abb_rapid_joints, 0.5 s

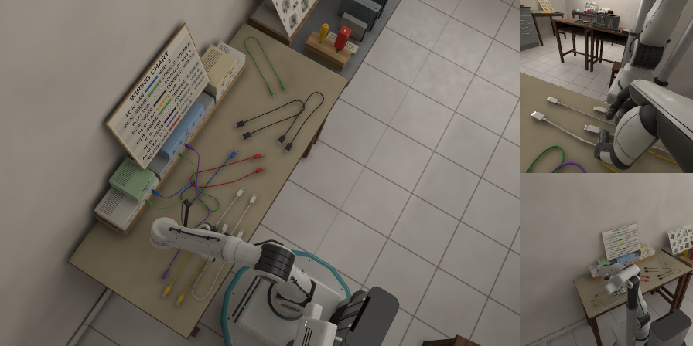R joints -11 11 112 -58 121 159, 397 -51 35, 2 -45 -89, -100 -6 0, 12, tips 24 42 154, 25 90 156, 9 61 105, -14 57 94, -30 56 85. Torso joints 375. Base. Camera 139 310 1973, 13 -31 -94, -85 -52 6
MoveAbsJ [-11.0,11.3,112.4,-57.8,121.4,158.8], vmax, fine, tool0;
g_MoveTo 12.1;
Set_thumb [24.4,42.3,154.4];
Set_index [24.9,90.1,155.9];
Set_middle [9.1,61.4,105.3];
Set_ring [-14.1,57.4,93.9];
Set_little [-30.2,55.9,84.9];
Set_torso [374.7];
Set_base [0.0,0.0,0.0];

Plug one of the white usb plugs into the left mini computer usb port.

MoveAbsJ [-8.1,13.7,114.5,-55.5,114.0,161.9], vmax, fine, tool0;
g_MoveTo 12.6;
Set_thumb [24.9,41.7,154.2];
Set_index [24.7,90.5,156.0];
Set_middle [9.2,61.5,105.5];
Set_ring [-14.1,57.5,94.5];
Set_little [-29.9,55.9,85.1];
Set_base [0.0,0.1,0.0];
